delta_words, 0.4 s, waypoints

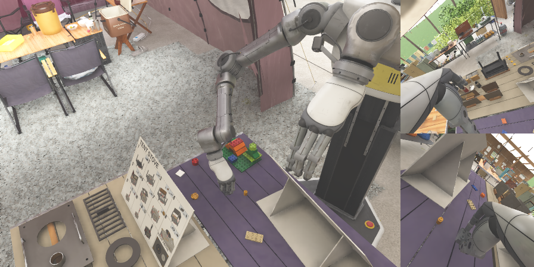R 37 993 752, 0 100 -2, 43 -1 -90, 15, tips 15 28 134, 16 70 135, 7 48 67, -11 46 60. L 186 434 415, 0 100 0, 68 0 73, 104, tips 9 10 133, 25 -112 135, 7 -113 135, -11 -113 131. Base. Camera 1057, -5 67 74, 100 7 0

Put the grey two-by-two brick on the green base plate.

R left 8 up 4 away 154 ccw 4 close 14t501518495i502484495m500500500r500499501 B500500500
